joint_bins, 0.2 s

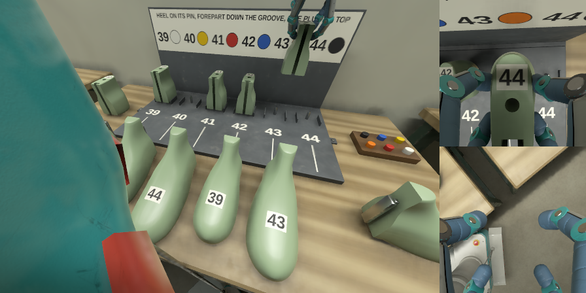R joints 81 89 -86 136 -107 67 29, 384 -325 225, 31 -1 -95, -72 -66 -23, 65, tips 0 -40 123, 39 0 123, 0 39 123, -39 0 123. L joints 83 56 -76 84 -105 83 35, 590 306 256, 29 19 -94, 94 -24 25, 42, tips 0 27 122, 28 0 122, 0 -28 123, -28 0 123. Torso joints 512. Base. Head 51 43. Camera 129 65 311, 46 57 -68, 78 -63 0

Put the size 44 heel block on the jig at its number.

128 128 128 128 128 128 128 134 128 128 128 128 128 128 128 128 128 128 128 128 130 97 124 95 121 124 130 56 128 128 128 128 128 128 128 128 128 128 128 128 128 128 128 128 128 128
